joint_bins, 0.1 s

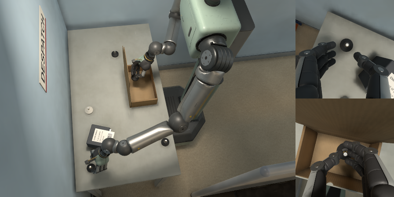R joints -3 18 -66 120 69 -71 70, 357 -22 918, 46 15 -87, 30 -96 0, 7, tips 0 -12 145, 23 6 145, 0 13 147, -23 6 145. L joints 23 28 -1 62 -35 -54 139, 656 477 873, 41 14 -90, 33 -94 0, 41, tips 0 30 144, 23 -28 146, 0 -28 146, -23 -29 146. Torso joints 906. Base. Camera 511 764 2304, -13 -40 -91, -98 16 7

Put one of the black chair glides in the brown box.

126 128 130 128 123 129 131 0 128 128 128 128 128 128 128 129 128 128 128 128 128 128 128 127 129 128 128 83 128 128 128 128 129 128 128 129 128 128 128 128 128 128 128 128
